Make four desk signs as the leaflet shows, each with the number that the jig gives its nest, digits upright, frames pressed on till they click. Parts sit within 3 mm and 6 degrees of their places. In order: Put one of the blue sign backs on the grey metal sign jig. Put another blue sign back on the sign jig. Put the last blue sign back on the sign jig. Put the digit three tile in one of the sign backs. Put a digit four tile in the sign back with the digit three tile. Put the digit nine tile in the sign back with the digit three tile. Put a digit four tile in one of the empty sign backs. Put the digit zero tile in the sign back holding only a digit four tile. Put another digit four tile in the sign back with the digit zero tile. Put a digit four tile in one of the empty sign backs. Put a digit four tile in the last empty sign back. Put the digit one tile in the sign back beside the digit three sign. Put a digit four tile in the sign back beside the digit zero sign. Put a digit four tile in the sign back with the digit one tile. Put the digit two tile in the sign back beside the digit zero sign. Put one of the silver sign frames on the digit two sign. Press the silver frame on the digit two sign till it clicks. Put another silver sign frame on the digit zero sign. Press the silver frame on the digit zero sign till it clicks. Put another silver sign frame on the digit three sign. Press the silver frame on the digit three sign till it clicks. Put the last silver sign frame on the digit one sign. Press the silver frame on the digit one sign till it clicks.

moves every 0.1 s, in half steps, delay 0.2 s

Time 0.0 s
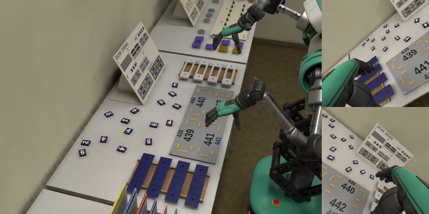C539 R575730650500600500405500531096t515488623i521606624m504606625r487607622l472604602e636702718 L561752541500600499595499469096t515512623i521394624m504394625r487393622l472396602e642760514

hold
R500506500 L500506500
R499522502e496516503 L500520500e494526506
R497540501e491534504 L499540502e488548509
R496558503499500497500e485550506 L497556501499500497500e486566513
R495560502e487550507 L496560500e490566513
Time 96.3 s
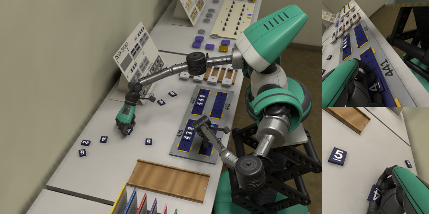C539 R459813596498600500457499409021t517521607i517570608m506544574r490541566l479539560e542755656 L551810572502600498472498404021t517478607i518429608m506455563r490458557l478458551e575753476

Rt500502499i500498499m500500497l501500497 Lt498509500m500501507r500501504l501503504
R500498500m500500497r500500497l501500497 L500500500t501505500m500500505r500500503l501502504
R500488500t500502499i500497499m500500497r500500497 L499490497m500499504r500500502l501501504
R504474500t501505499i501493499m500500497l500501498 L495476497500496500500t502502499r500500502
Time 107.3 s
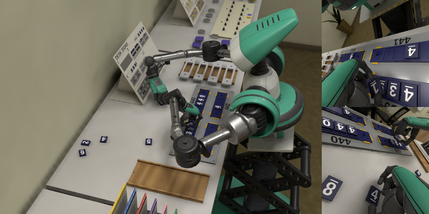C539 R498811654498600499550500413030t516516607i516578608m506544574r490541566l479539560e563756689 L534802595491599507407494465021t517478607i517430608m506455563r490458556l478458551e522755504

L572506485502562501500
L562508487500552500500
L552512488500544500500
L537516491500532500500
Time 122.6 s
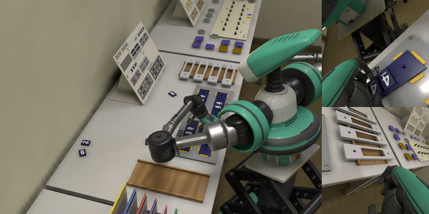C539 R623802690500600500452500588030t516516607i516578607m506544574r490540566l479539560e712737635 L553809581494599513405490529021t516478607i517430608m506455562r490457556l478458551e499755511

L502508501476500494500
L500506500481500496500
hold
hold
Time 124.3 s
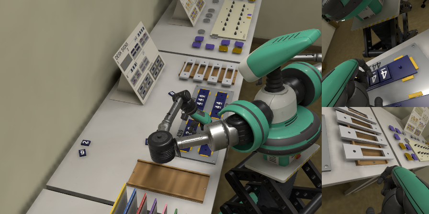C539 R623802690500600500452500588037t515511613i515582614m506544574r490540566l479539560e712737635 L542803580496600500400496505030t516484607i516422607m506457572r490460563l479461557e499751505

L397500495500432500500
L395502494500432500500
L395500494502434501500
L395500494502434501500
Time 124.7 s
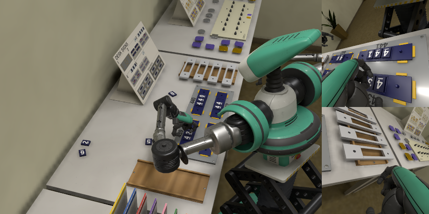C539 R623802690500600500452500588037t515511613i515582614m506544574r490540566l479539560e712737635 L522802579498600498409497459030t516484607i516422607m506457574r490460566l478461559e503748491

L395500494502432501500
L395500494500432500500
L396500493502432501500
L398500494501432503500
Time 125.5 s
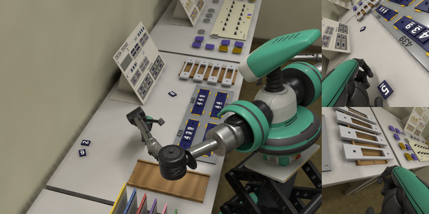C539 R623802690500600500452500588037t515511613i515582614m506544574r490540566l479539560e712737635 L480802577499600498479498402030t516484607i516422607m506457574r490460566l478461559e508745481

L399500496501432503500e489498516
L398498498501432503500
L398498498499434502500
L399500496499434502500
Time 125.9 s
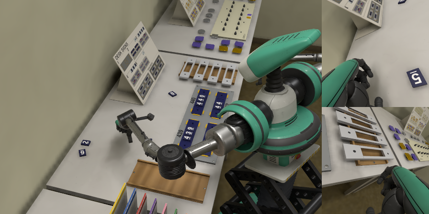C539 R623802690500600500452500588037t515511613i515582614m506544574r490540566l479539560e712737635 L459802576500600499526498403030t516484607i516422607m506457574r490460566l478461559e507745483

L399500496501432503500
L398500498500432504500
L398502498498434503500
L404506499498438503500
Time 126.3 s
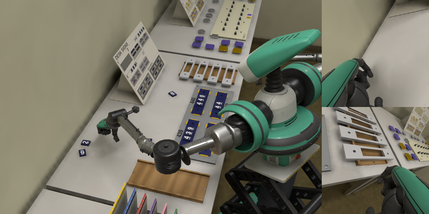C539 R623802690500600500452500588037t515511613i515582614m506544574r490540566l479539560e712737635 L439802576501600499567499426030t516484607i516422607m506457574r490460566l478461559e503747490

L414512498498442503500
L429518500498452503500
L443524500499462502500
L465528501499476502500
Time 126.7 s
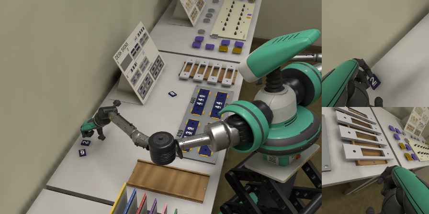C539 R623802690500600500452500588037t515511613i515582614m506544574r490540566l479539560e712737635 L420804575501600499592499461030t516484607i516422607m506457574r490460566l478461559e499749503

L483528502499488502500e497504530
L496520503
L499506502499498502500
hold
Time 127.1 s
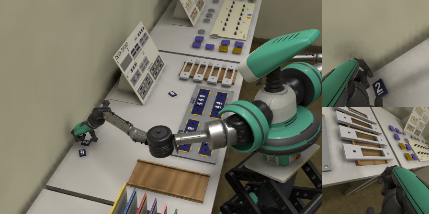C539 R623802690500600500452500588037t515511613i515582614m506544574r490540566l479539560e712737635 L411809575501600499598499479030t516484607i516422607m506457574r490460566l478461559e498751513

hold
hold
L502504501
L503510502
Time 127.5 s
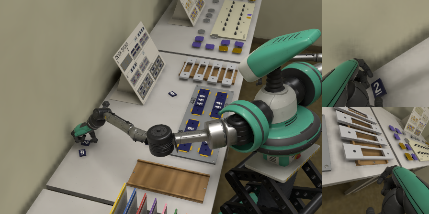C539 R623802690500600500452500588037t515511613i515582614m506544574r490540566l479539560e712736635 L411810575500600498598500480030t516484607i516422607m506457574r490460566l478461559e498751514

L503516502
L502516501
hold
hold
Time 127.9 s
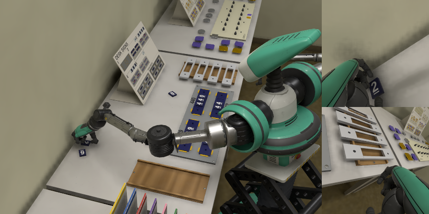C539 R623802690500600500452500588037t515511613i515582614m506544574r490540566l479539560e712736635 L411812575500600498598500480030t516484607i516422607m506457574r490460566l478461559e498751514

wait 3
L500500500t501495499i501505500
hold
Li500505500
Lt500497500i500505500
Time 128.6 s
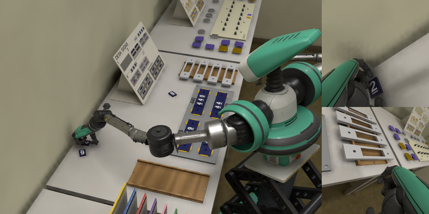C539 R623802690500600500452500588037t515511613i515582614m506544574r490540566l479539560e712736635 L411813575500600498598500480029t516483607i516423607m506457574r490460566l478461559e498752515

Li500505500
Lt500499500i500502500
Li500502499r500500499
Lt500496499i501504498m500500497r500500497l501500498
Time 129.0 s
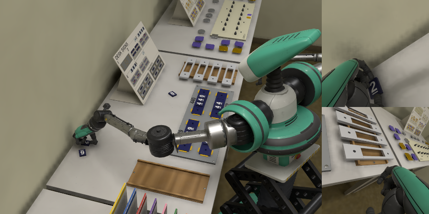C539 R623802690500600500452500588037t515511613i515582614m506544574r490540566l479539560e712736635 L411813575500600498598500480021t517479606i517429608m506457574r490460566l478461559e498752515

Lt500494498i501507497
Lm500500497r500500497l501500497
R500494500 L500492500t500492498i501509498m500500497r500500497
R500486500 L500480500m500500497l500500498
R499480502 L510464506500502500500m500500497r500500497l500500498
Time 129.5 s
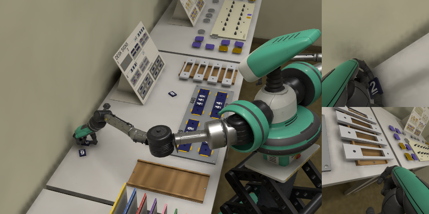C539 R623802690500600500452500588037t515511613i515582614m506544574r490540566l479539560e712736635 L411813575500600498598500480020t517478606i517430607m506457571r490460563l479461557e498752515

R496482507502498501500 L530456517500506500500m500500497l500500498
R495488509 L556456531501510498500m500500497r500500497l500499498
L582466546501514498500
L604478560502516497500t501492497m500499497r499499498l500499498
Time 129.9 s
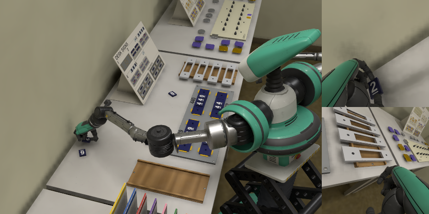C539 R622799690500600501452499588037t515511613i515582614m506544574r490540566l479539560e712736635 L414807577500600498598500479020t517478607i517430608m507457567r491460560l479460554e498750512

L620490569502520497500e504492477
L628496574503520495500e501494489
L631498573503522495500m500499499r500499499l500499499e499496497
L632500576501522494500e498500508
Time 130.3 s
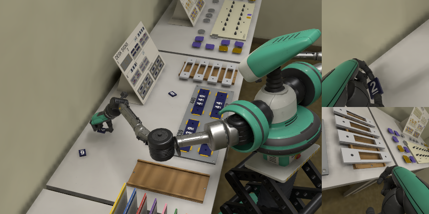C539 R622799691500600501452499587037t515511613i515582614m506544574r490540566l479539560e712736636 L433802587500600499595500468020t517478607i517430608m507456564r490459557l478459552e499748506

L632500576500522496500
L634498577502522497500r500498499
L633500574503522495500
L630498575503522495500e494504547
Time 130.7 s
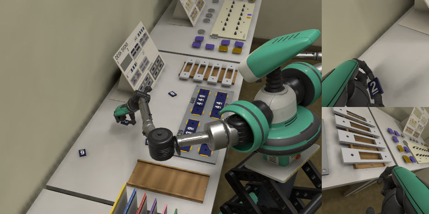C539 R622799691500600501452499587037t515511613i515582614m506544574r490540566l479539560e712737635 L459802602502600500589498455021t517478607i517430608m507455563r490459556l478458551e498748507

L630500575500522496500e495504559
L628498574500522496500e497504567
L628500574500522496500e500510573
L628498574502520497500e504508580
